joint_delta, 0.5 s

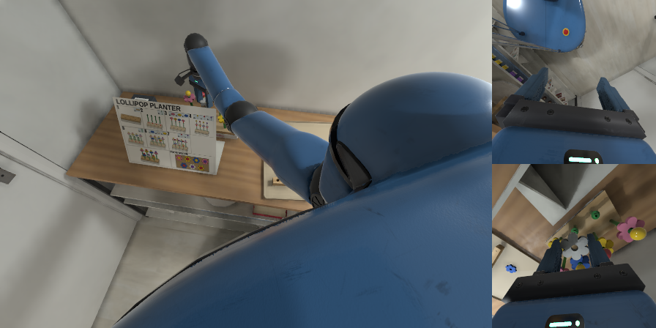R joints 6 58 48 5 -107 69, 712 -264 210, -3 8 -100, 96 28 0, 49. L joints -1 -52 143 0 -92 1, 138 215 44, 0 0 -100, 0 100 0, 94. Torso joints 685. Base. Camera 85 -38 794, 41 -29 -87, -58 -82 0

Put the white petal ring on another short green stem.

R499485473499542497490 B500500500
